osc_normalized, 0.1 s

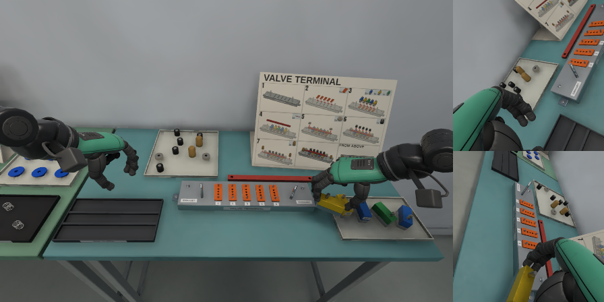R 416 -115 108, -1 -1 -100, 46 89 -2, 51, tips 15 15 125, 24 80 125, 6 80 125, -10 41 57, -21 41 52. L 431 376 161, -1 0 -100, -86 51 1, 36, tips 15 -22 124, 24 -72 125, 6 -72 125, -10 -40 66, -21 -39 59. Base. Camera 121 160 535, 73 -3 -68, -1 -100 4

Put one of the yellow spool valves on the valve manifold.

[0.054, 0.162, 0.008, -0.001, -0.001, -0.186, 0.26, 0.000, 0.000, 0.000, 0.000, 0.000, 0.000, 0.000, 0.000, 0.000, 0.000, 0.000, 0.000, 0.000, 0.000, 0.000, 0.000, 0.000, 0.000, 0.000, 0.000, 0.000, 0.25, 0.000, 0.000, 0.000, 0.000, 0.000, 0.000, 0.000, 0.000, 0.000, 0.000, 0.000, 0.000, 0.000, 0.000, 0.000, 0.000, 0.000, 0.000]
